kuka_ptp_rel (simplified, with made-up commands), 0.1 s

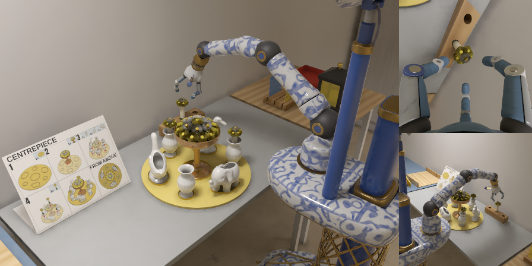R joints 6 51 5 58 -2 46 -1, 766 -35 228, 42 0 -91, 91 -3 42, 72, tips 0 -44 147, 38 22 147, -38 22 147. Torso joints 580. Base. Camera -444 1310 1130, 54 -65 -53, -76 -65 1

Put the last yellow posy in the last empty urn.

PTP_REL {A1 -0.07, A2 0.16, A3 -0.08, A4 -0.20, A5 -0.02, A6 0.07, A7 0.14}
GRIP(72.4)
